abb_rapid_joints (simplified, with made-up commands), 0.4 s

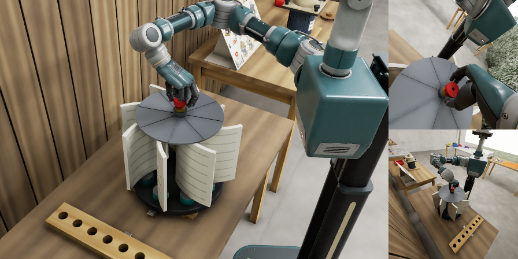R joints 101 43 -97 93 133 -104 -108, 440 -139 1072, 0 0 -100, -95 32 0, 44, tips 15 17 125, 24 76 126, 6 76 126, -10 40 66, -22 39 60. Torso joints 712. Base. Camera 416 863 1801, -2 -76 -64, -100 -1 4
MoveAbsJ [101.3,43.2,-96.6,92.8,133.0,-104.0,-107.6], v10, fine, tool0;
g_MoveTo 43.9;
Set_thumb [15.1,17.3,124.6];
Set_index [24.2,76.3,125.7];
Set_middle [6.3,76.0,125.6];
Set_ring [-9.8,39.9,66.2];
Set_little [-21.6,39.2,59.7];
Set_torso [712.0];
Set_base [0.0,0.0,0.0];

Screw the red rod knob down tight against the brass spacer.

MoveAbsJ [101.2,45.2,-96.3,93.5,133.9,-100.5,-101.9], v20, fine, tool0;
g_MoveTo 31.6;
Set_thumb [15.2,23.3,124.6];
Set_index [24.2,69.4,125.7];
Set_middle [6.3,70.1,125.6];
Set_ring [-9.9,39.7,65.5];
Set_little [-21.5,38.7,59.2];
Set_base [0.0,0.1,0.0];
